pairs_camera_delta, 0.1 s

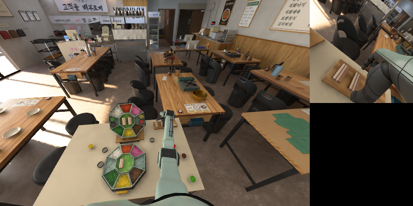R 77 192 1053, 0 77 64, -15 -63 76, 52, tips 19 8 149, 19 105 150, 8 52 89, -14 49 80. Base. Head 38 40. Camera 1684, 0 -77 -64

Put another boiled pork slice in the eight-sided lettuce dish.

position x=+0 y=+14 z=+12 rotation rx=+0.1 ry=+0.1 rz=+0.0 grip=-5 thumb thumb_x=+0 thumb_y=+5 thumb_z=+0 index index_x=+0 index_y=-5 index_z=+0 middle middle_x=+0 middle_y=+0 middle_z=+0 ring ring_x=+0 ring_y=+0 ring_z=+0 | base forward=+0 left=+0 turn_left=+0.0
